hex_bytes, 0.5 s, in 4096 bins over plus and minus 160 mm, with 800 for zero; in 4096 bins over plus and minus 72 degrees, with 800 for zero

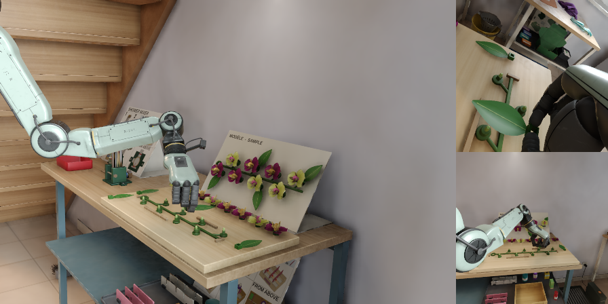R -99 407 1176, 0 100 0, 35 -1 -94, 3, tips 22 39 128, 25 69 131, 8 54 76, -14 52 67. Camera 481, 1 19 98, 100 -5 0

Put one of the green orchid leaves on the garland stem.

89935D85A7FA80988CFFF800800800800800800800800800800800800
